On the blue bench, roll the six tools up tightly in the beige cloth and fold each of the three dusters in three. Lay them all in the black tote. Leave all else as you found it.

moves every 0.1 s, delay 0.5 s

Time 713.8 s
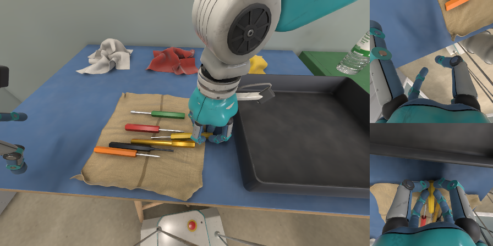C551 R514566295500600500434500425014t500487621i514500622m500514622r486500622e580486307 L434549268500600500596500528024t500519623i596500608m500481624r404500609e366478251 E491552

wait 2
R500498499
R500496499i477500486m500476485
R500494499
R500492500
R500492500
R500492499
R500494499
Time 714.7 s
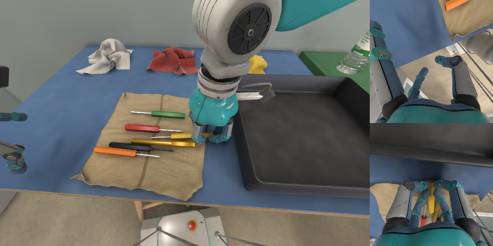C551 R514565295500600500434500425014t500487622i514500622m500514622r486500622e580486307 L434549268500600500596500528024t500519623i596500608m500481624r404500609e366478251 E491552

R500495500
hold
hold
hold
R497499499500501500500
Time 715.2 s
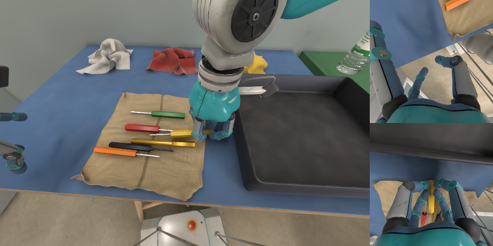C551 R514562295500600500434500425014t500487622i514500622m500514622r486500622e580484308 L434549268500600500596500528024t500519623i596500608m500481624r404500609e366478251 E491552

R494498498500502500500
R490497498500503500500
R487497498500504500500
R486497498500505500500
R486497498501504500500
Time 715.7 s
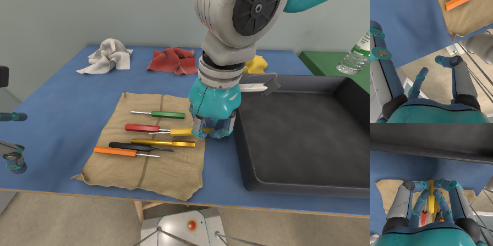C551 R513561295500600500433500425014t500487622i514500622m500514622r486500622e580484308 L434549268500600500596500528024t500519623i596500608m500481624r404500609e366478251 E491552

R486498497501503500500
R486499498500503500500
R486499498500503500500
R486499498500503500500
R488500498
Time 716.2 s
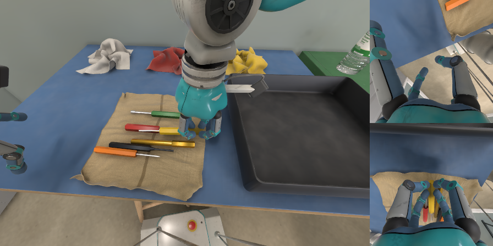C551 R507561294500600500428500430014t500487622i514500622m500514622r486500622e573485308 L434549268500600500596500528024t500519623i596500608m500481624r404500609e366478251 E491552

R490500498500502500500
R493502499
R497503499
R500502499
hold
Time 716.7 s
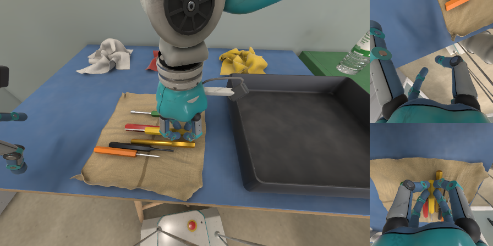C551 R499561293500600500425500434014t500487622i514500622m500514622r486500622e566487307 L434549268500600500596500528024t500519623i596500608m500481624r404500609e366478251 E491552

hold
hold
R500499500
R500500500
hold
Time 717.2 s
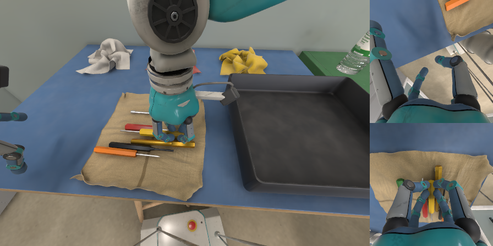C551 R497562293500600500424500435014t500487622i514500622m500514622r486500622e564488307 L434549268500600500596500528024t500519623i596500608m500481624r404500609e366478251 E491552

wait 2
Rt500508496i488500493m500487493r512500494
Rt500499500i499500500m500499500r501500500
Rt500498500i502500500m500501500r499500500
Rt500498500i503500500m500503500r497500500
Rt500497500i503500500m500503500r497500500
hold
Ri503500500m500503500r498500500
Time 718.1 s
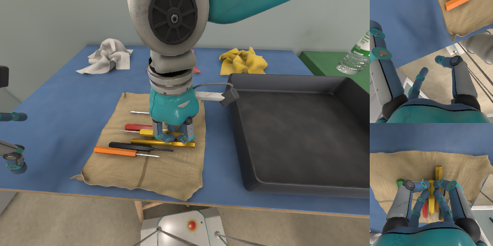C551 R497563293500600500424500435014t500486622i514500623m500514622r485500622e564488307 L434549268500600500596500528024t500519623i596500608m500481624r404500609e366478251 E491552

Rt500498501i503500500m500503500r498500500
Rt500498501r498500500
hold
Rt500498500
Ri501500500m500501500
